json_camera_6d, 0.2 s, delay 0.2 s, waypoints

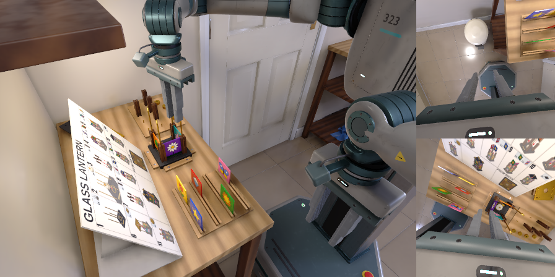R -95 -67 704, 1 75 66, -75 -43 51, 22. L 227 173 485, 1 75 66, -50 -57 65, 46. Base. Camera 630, -1 -75 -66
{"right": {"position": [-0.095, -0.067, 0.704], "rotation": [-0.665, 0.496, -0.558, -0.746, -0.432, 0.506], "gripper": 0.022}, "left": {"position": [0.227, 0.173, 0.485], "rotation": [-0.865, 0.336, -0.373, -0.502, -0.565, 0.654], "gripper": 0.046}, "base": [0.000, 0.000, 0.000]}

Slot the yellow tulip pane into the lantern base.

{"right": {"position": [-0.090, -0.046, 0.688], "rotation": [-0.882, 0.317, -0.349, -0.471, -0.576, 0.668], "gripper": 0.022}, "left": {"position": [0.227, 0.173, 0.485], "rotation": [-0.867, 0.327, -0.376, -0.499, -0.568, 0.654], "gripper": 0.046}, "base": [0.000, 0.000, 0.000]}
